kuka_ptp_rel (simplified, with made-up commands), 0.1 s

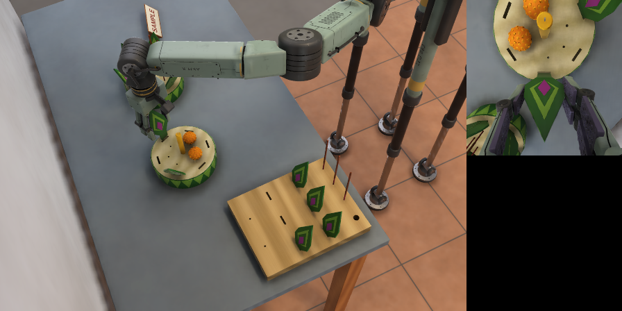R joints -36 109 99 69 69 89 -146, 849 14 842, 0 0 -100, 91 42 0, 55. Torso joints 555. Base. Camera 933 844 1913, -17 -51 -84, -90 42 -7

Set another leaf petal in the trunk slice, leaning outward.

PTP_REL {A1 -0.01, A2 -0.14, A3 0.11, A4 0.15, A5 0.10, A6 -0.21, A7 -0.09}
